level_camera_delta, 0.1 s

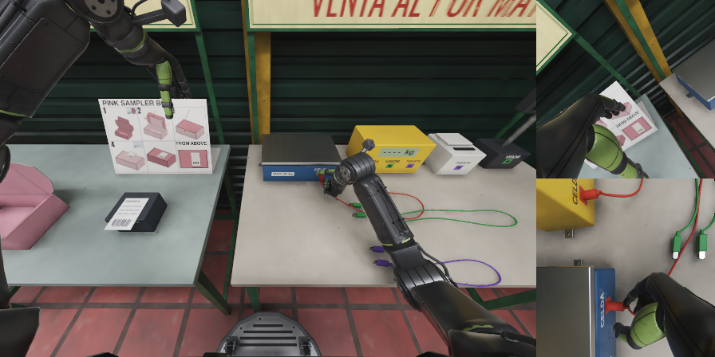R 203 477 478, -50 49 71, 62 78 -11, 17, tips 15 26 124, 14 72 125, 7 44 74, -10 40 66, -22 39 59. L -222 182 442, 0 100 0, 0 0 -100, 96, tips 15 12 123, 21 -106 124, 4 -106 125, -13 -107 122, -28 -104 102. Base. Camera 1341, 0 71 70, 100 0 0

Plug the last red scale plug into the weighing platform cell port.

R498497507503499501485t500500500i503485498m500500499r500500499l500500500 L500501501500500500500 B500500500
